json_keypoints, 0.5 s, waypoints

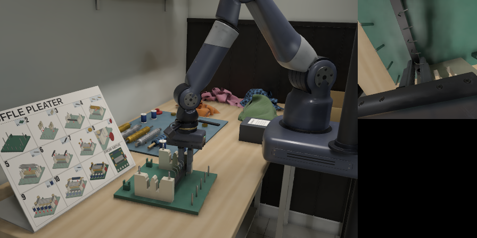R 374 256 54, 0 0 -100, 99 11 0, 13. Base. Camera 5 1119 510, 40 -87 -31, -91 -42 2
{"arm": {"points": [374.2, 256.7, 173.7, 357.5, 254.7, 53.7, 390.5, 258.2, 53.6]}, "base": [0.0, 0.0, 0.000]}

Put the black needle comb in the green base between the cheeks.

{"arm": {"points": [374.2, 255.0, 169.4, 364.1, 253.7, 49.5, 384.0, 255.8, 49.4]}, "base": [0.1, -0.1, 0.000]}
